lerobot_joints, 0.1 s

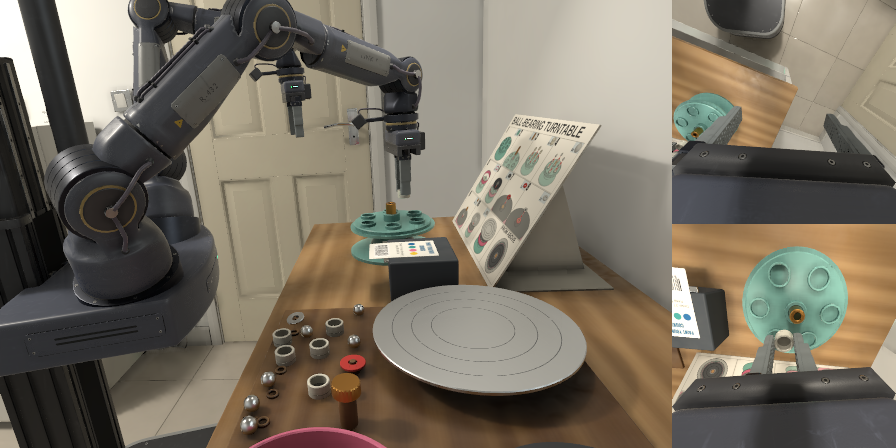R joints -27 58 -7 56 -13 75 33, 585 -7 144, -1 0 -100, 11 99 0, 25. L joints -16 7 -12 98 -19 78 8, 402 264 267, 0 0 -100, 0 100 0, 110. Torso joints 466. Base. Camera 282 -843 329, 17 95 -28, 98 -20 -8
{"right_j1.pos": -26.7, "right_j2.pos": 57.8, "right_j3.pos": -7.2, "right_j4.pos": 55.8, "right_j5.pos": -12.8, "right_j6.pos": 75.3, "right_j7.pos": 32.8, "right_grip.pos": 22, "left_j1.pos": -16.3, "left_j2.pos": 6.7, "left_j3.pos": -12.5, "left_j4.pos": 97.6, "left_j5.pos": -19.1, "left_j6.pos": 77.9, "left_j7.pos": 8.2, "left_grip.pos": 100, "t1.pos": 466.0, "forward.pos": 0.0, "left.pos": 0.0, "turn_left.pos": 0.0}

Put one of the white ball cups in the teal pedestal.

{"right_j1.pos": -26.8, "right_j2.pos": 67.5, "right_j3.pos": -6.7, "right_j4.pos": 41.3, "right_j5.pos": -12.2, "right_j6.pos": 79.9, "right_j7.pos": 32.9, "right_grip.pos": 0, "left_j1.pos": -16.2, "left_j2.pos": 6.7, "left_j3.pos": -12.5, "left_j4.pos": 97.6, "left_j5.pos": -19.0, "left_j6.pos": 77.9, "left_j7.pos": 8.2, "left_grip.pos": 100, "t1.pos": 465.9, "forward.pos": -0.1, "left.pos": -0.1, "turn_left.pos": 0.0}
